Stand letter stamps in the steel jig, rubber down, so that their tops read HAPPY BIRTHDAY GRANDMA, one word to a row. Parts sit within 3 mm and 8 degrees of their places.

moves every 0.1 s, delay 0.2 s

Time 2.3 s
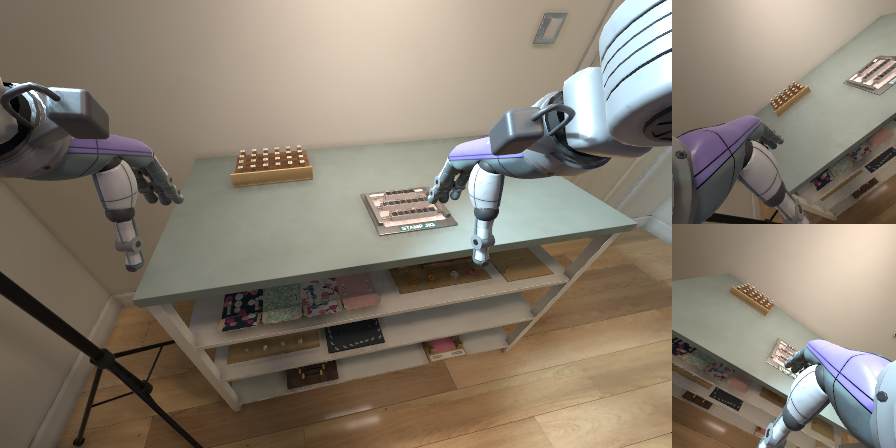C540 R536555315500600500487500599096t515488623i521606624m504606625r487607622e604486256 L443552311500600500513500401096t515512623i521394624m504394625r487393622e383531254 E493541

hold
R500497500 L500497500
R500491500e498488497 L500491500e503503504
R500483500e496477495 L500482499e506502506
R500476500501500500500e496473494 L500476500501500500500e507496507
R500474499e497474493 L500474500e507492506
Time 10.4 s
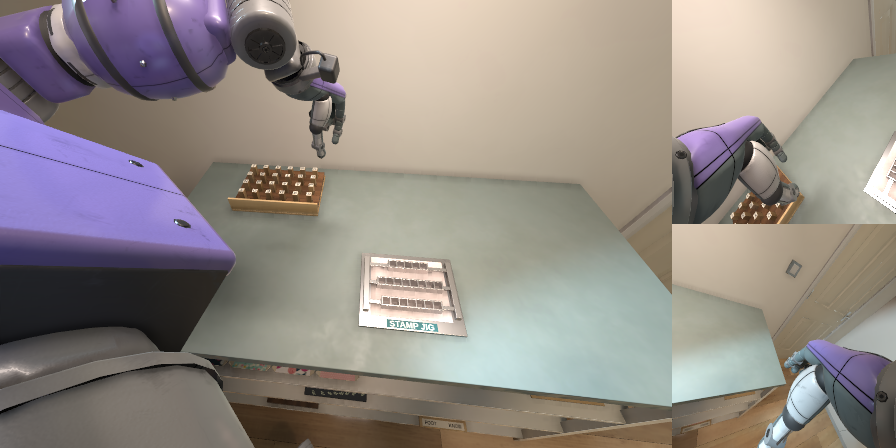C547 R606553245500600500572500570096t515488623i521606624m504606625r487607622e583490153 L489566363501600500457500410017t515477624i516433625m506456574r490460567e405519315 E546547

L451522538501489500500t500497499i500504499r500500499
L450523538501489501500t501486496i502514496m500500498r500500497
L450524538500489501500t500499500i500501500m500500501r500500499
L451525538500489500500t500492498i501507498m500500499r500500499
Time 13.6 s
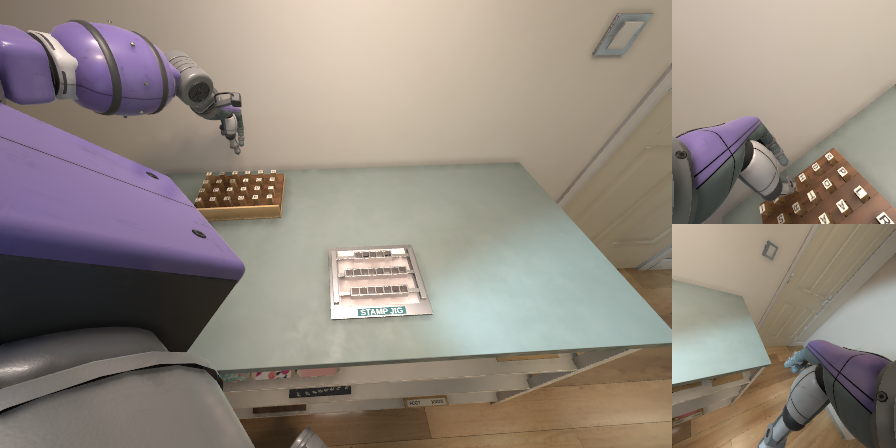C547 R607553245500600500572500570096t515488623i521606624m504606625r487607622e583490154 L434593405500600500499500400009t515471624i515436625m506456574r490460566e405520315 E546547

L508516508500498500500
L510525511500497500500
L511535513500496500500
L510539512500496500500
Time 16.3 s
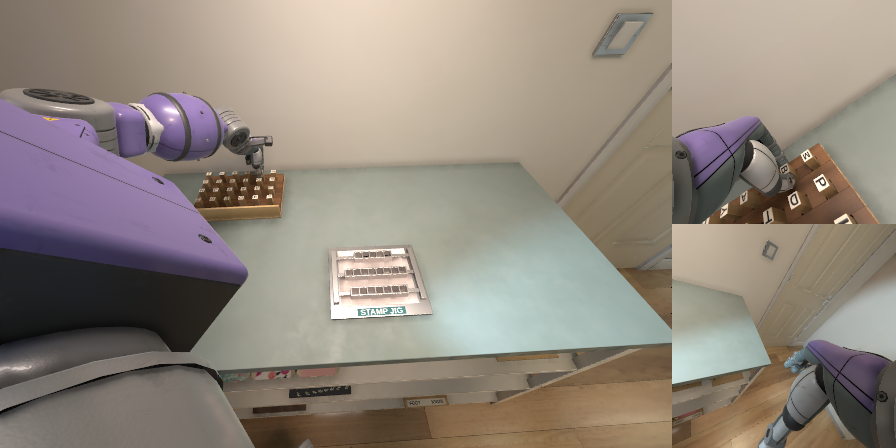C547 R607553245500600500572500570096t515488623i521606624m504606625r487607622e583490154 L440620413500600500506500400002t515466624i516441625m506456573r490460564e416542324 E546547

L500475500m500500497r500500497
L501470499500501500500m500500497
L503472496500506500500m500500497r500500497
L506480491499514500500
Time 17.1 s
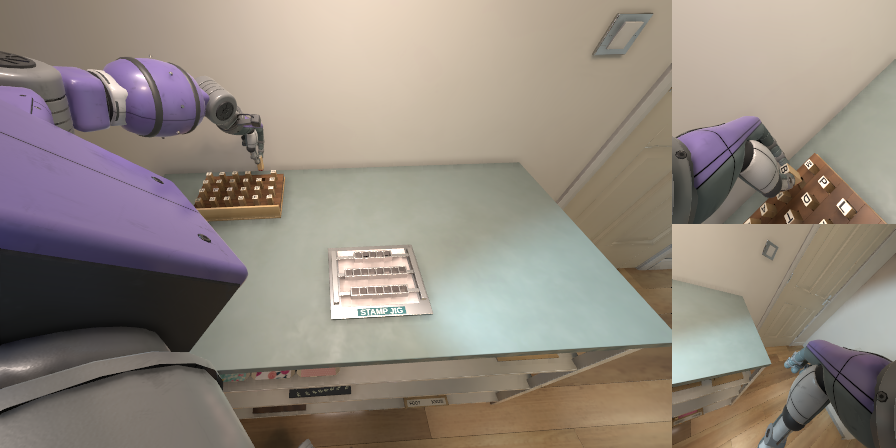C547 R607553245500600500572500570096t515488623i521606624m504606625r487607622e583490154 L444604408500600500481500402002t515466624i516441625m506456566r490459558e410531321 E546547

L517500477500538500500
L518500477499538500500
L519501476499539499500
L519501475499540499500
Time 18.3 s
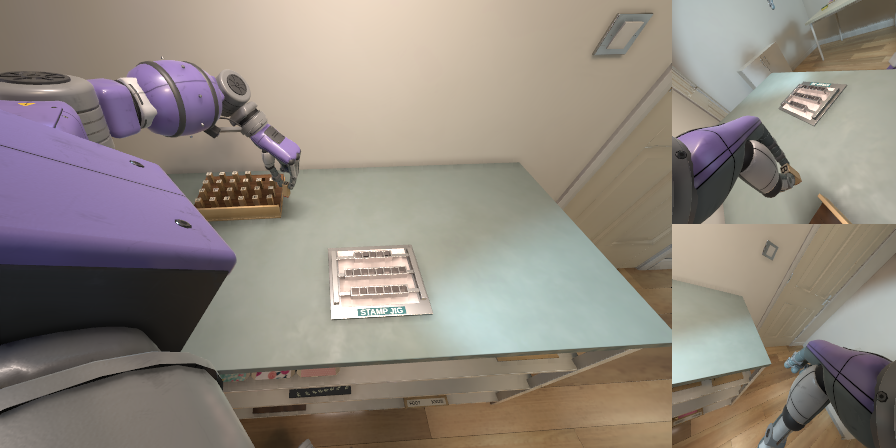C547 R607553245500600500572500570096t515488623i521606624m504606625r487607622e583490154 L468603376500600502410500543002t515466624i516441625m507456563r490458556e416538325 E546547

L518500473510533499500
L517500473511535499500e500497500
L518500474511536498500e502497502
L517500474510535499500
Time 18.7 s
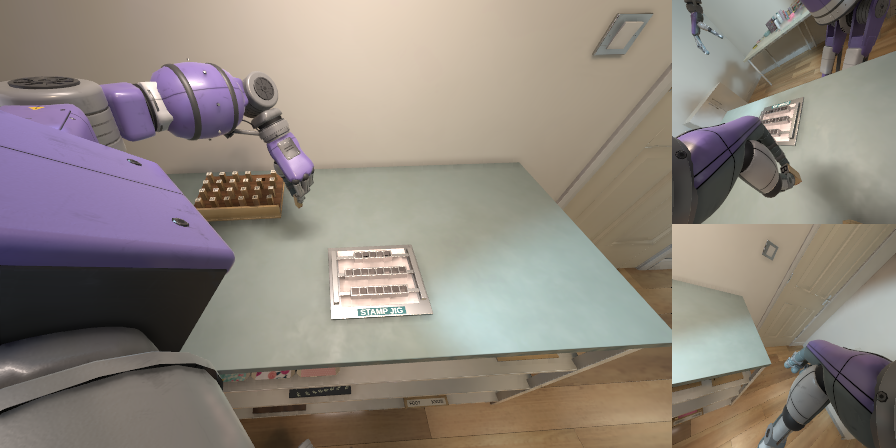C547 R607553245500600500572500570096t515488623i521606624m504606625r487607622e583490154 L476603366505599514438492578002t515466624i516441625m507456563r490458556e417539326 E546547

L518501474508537500500
L518500475505539502500
L518500476503542505500
L519500476501544507500
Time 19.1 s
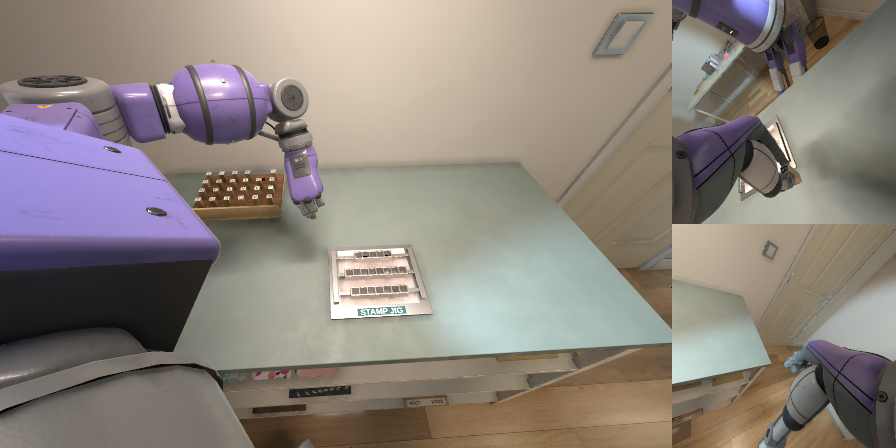C547 R606553245500600500572500570096t515488623i521606624m504606625r487607622e583490154 L484603355516596522488480597002t515466624i516441625m507456563r490458556e418539327 E546547

L519500477500543508500
L519500476499544509500e538515512
L520501476499545509500e540506512
L520503476500543509500e541496512
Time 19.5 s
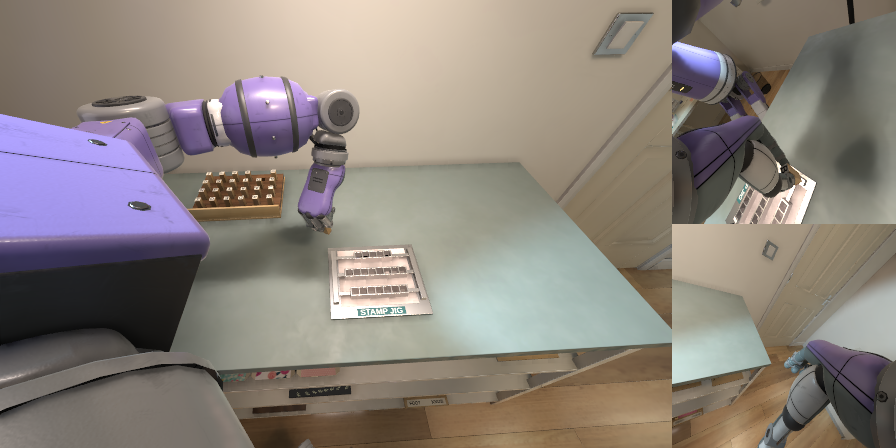C547 R606553245500600500572500570096t515488623i521606624m504606625r487607622e583490154 L493603343517598510560482578002t515466624i516441625m507456563r490458556e435548333 E546547

L519505477500540509500e539492510
L517506480499535509500e538491508
L513506484499528508500e533490506
L509506489499519506500e525492503
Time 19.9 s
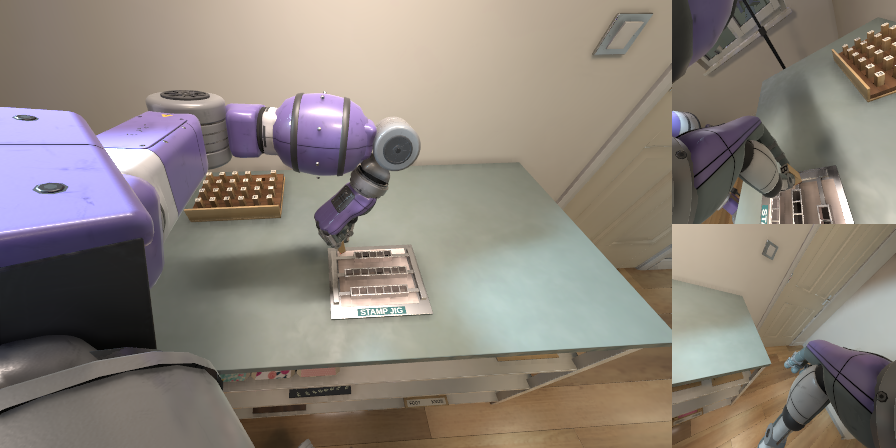C547 R607553245500600500572500570096t515488623i521606624m504606625r487607622e583490154 L501605333507600502596493529002t515466624i516441625m507456563r490458556e452545338 E546547

L506504493499512504500e518495501
L503502496500506502500e510495501
L501501498500502501500e504496501
hold
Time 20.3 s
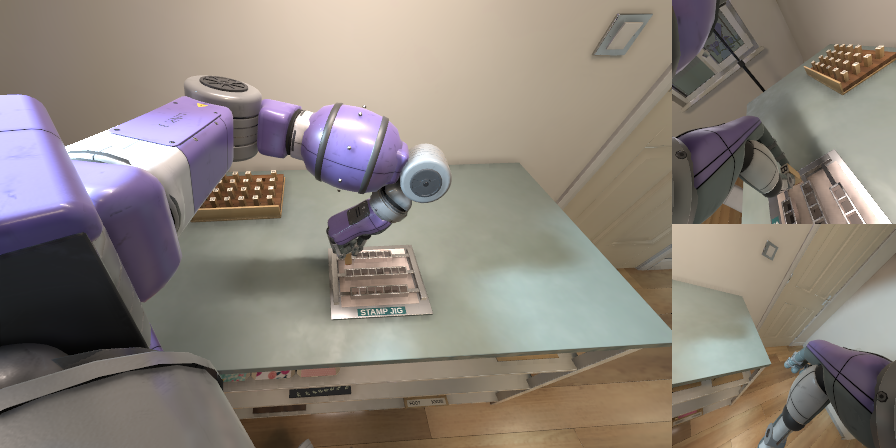C547 R607553245500600500572500570096t515488623i521606624m504606625r487607622e583490154 L503607329500600500600500508002t515466624i516441625m507456563r490458556e460542338 E546547

L500500500
hold
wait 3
L501502500500500501500
L503506500500500503500e509498500
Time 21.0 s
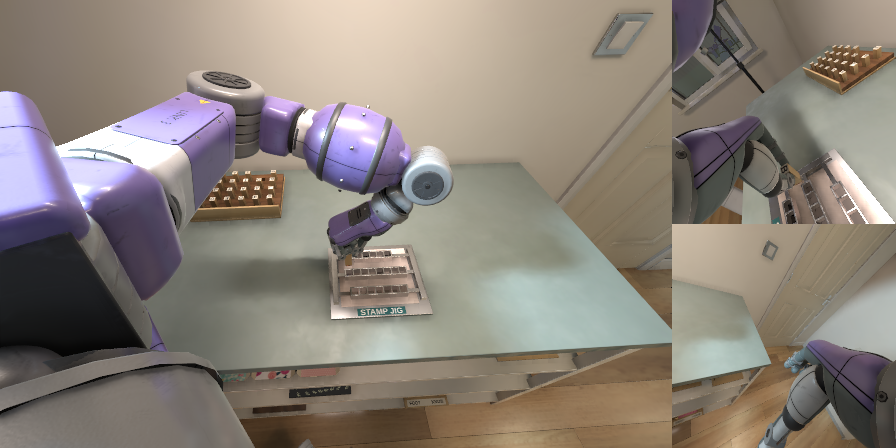C547 R607553245500600500572500570096t515488623i521606624m504606625r487607622e583490154 L503607329500600500600500508002t515466624i516441625m507456563r490458556e460542339 E546547

L503511500e511496500
L502515501e509496500
L501515500e508497500
L500514500e508497500
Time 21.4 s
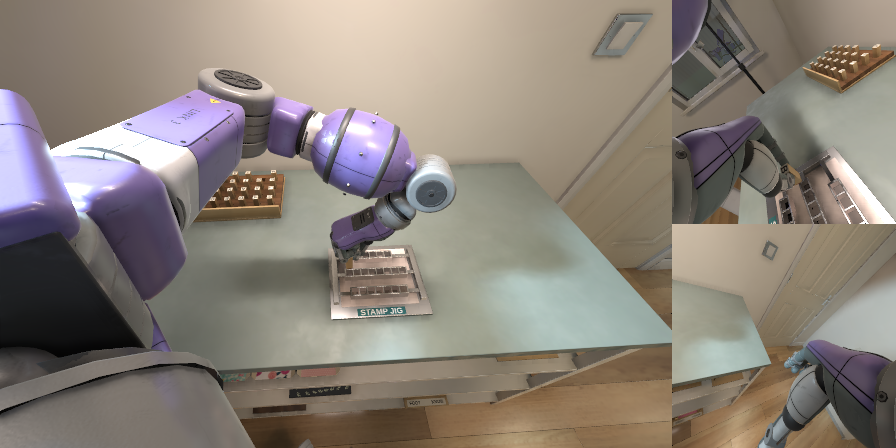C547 R607553245500600500572500570096t515488623i521606624m504606625r487607622e583490154 L504612329497600500600503508002t515466624i516441625m507456563r490458556e464541339 E546547

L500512500e506496500
L500510500e505498500
L500509500e503501500
L500508500e501502500
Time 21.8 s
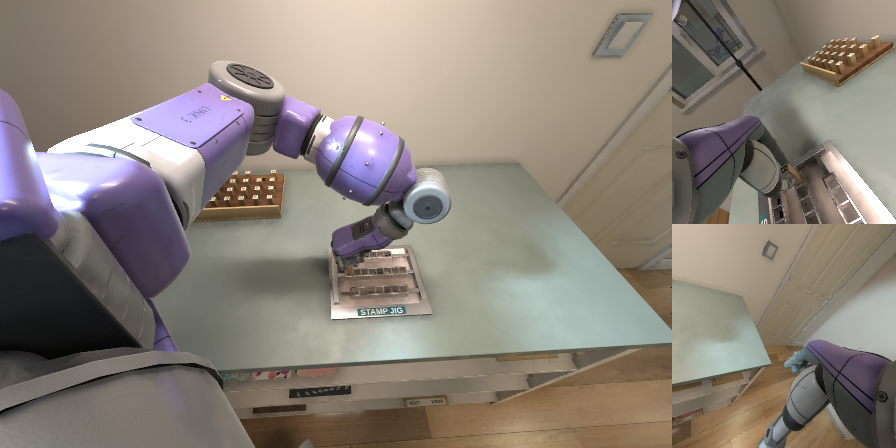C547 R607553245500600500572500570096t515488623i521606624m504606625r487607622e583490154 L504617329497600500600503508002t515466624i516441625m507456563r490458556e467540339 E546547

L500507500
L500505500
hold
Lt501493498m500499500r499499500
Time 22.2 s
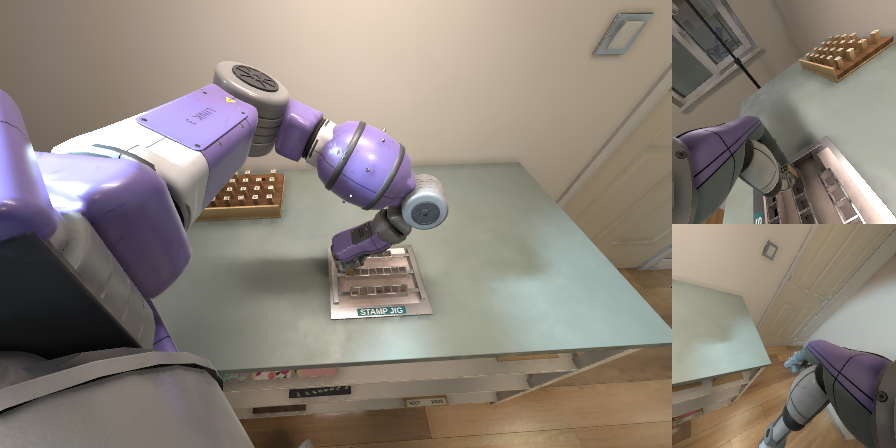C547 R606553245500600500572500570096t515488623i521606624m504606625r487607622e583490154 L504620329497600500600503508002t515466624i516441625m507456563r490458556e468540338 E546547

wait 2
Lt501496499i501504498
Lt500499500i500501500m500501500r501501500
Lt500501500i500499500
Lt500502500i500498500
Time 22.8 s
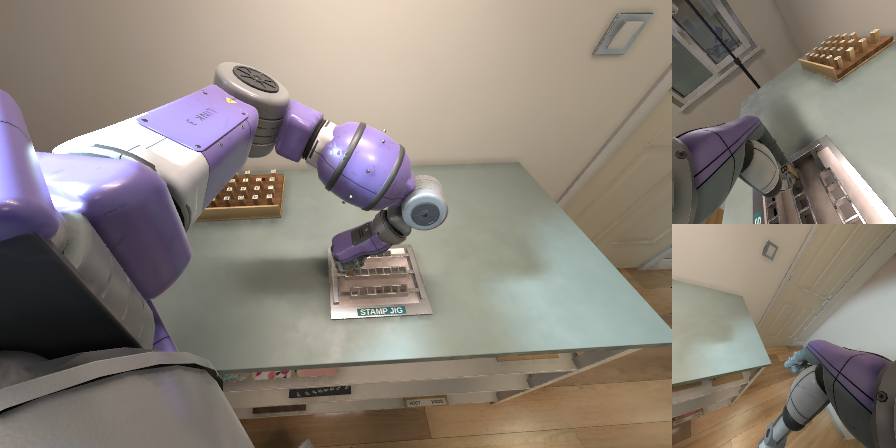C547 R606553245500600500572500570096t515488623i521606624m504606625r487607622e583490154 L504620329497600500600503508003t515466624i516441625m507455563r489457556e468541338 E546547

Lt500502500i500498500
Lt500503500i499497500
Li499496500m500500501r500500501
Lm500501505r500501505
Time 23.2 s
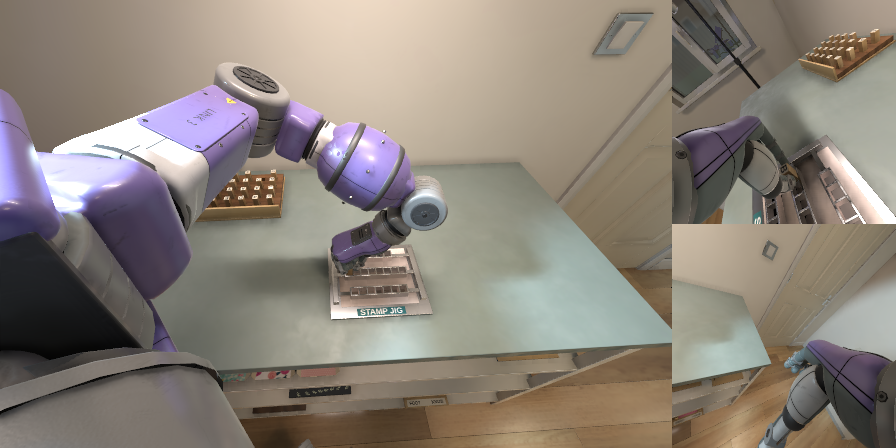C547 R606553245500600500572500570096t515488623i521606624m504606625r487607622e583490154 L504620329497600500600503508006t515469624i516438625m507456563r490458556e468541338 E546547

Lm500501504r500502506
Lm500500507r500502506
L500494500r500501505
L500482500m500500504r500500504
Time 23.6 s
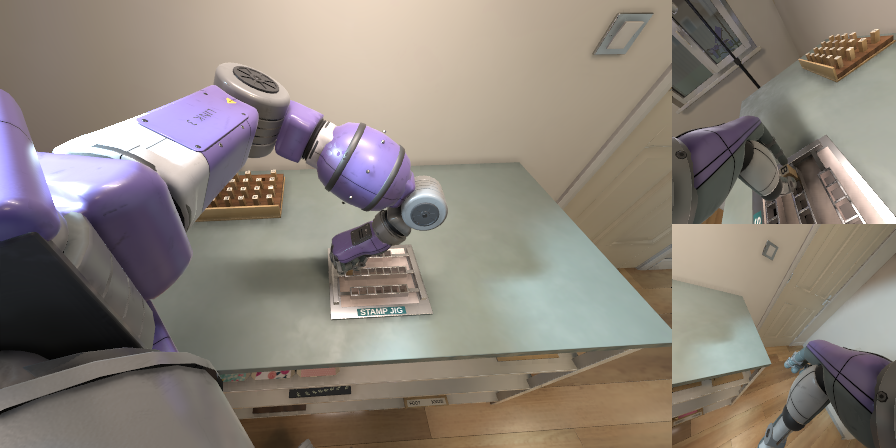C547 R606553245500600500572500570096t515488623i521606624m504606625r487607622e583490154 L504620329497600500600503508009t515470624i515435625m507457568r490460562e468541338 E546547

L498477502500496498500m500500502
L493480506500489494500m499500502
L488485512499480491500m499500502r500500501
L484490517499471491500m500500502
